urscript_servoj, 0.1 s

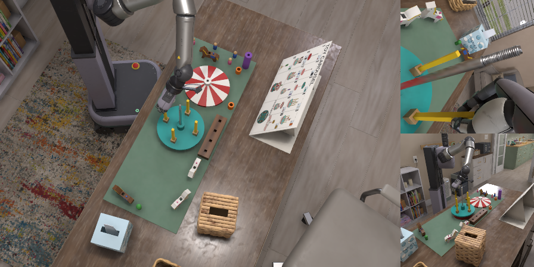R joints 120 -1 -55 115 14 -33 67, 239 -468 186, -21 14 -97, -56 -83 0, 2, tips 13 27 104, 14 46 105, 5 37 57, -8 35 50. Torso joints 817. Base. Camera 271 -1137 1671, 6 35 -93, 100 -8 4
servoj([2.0970, -0.0251, -0.9627, 2.0112, 0.2418, -0.5723, 1.1653])
rq_move(250)
set_thumb([0.013, 0.027, 0.104])
set_index([0.014, 0.046, 0.105])
set_middle([0.005, 0.037, 0.057])
set_ring([-0.008, 0.035, 0.050])
set_torso([0.817])
set_base([0.000, 0.000, 0.0000])

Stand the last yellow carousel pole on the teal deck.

servoj([2.0929, -0.0227, -0.9594, 2.0106, 0.2440, -0.5675, 1.1672])
rq_move(254)
set_thumb([0.014, 0.032, 0.103])
set_index([0.015, 0.041, 0.104])
set_ring([-0.008, 0.036, 0.050])
